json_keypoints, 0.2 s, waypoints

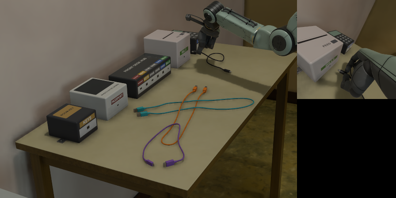R 427 -633 60, 27 -9 -96, -43 -90 -4, 0, tips 23 42 129, 26 65 130, 8 54 76, -14 52 67. Base. Camera 941 1376 805, -12 -90 -42, -99 16 -5
{"arm": {"points": [395.0, -623.2, 174.8, 431.4, -624.4, 60.1, 422.9, -642.5, 59.3], "thumb": [23.0, 41.6, 128.7], "index": [25.7, 65.3, 130.5], "middle": [7.9, 54.1, 75.6], "ring": [-13.6, 52.0, 67.5]}, "base": [0.0, 0.0, 0.000]}

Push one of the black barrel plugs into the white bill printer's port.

{"arm": {"points": [403.3, -621.5, 162.1, 440.2, -632.1, 48.0, 429.1, -648.8, 47.7], "thumb": [23.6, 48.8, 125.9], "index": [26.8, 56.9, 125.0], "middle": [7.9, 53.4, 76.4], "ring": [-13.5, 52.0, 67.4]}}
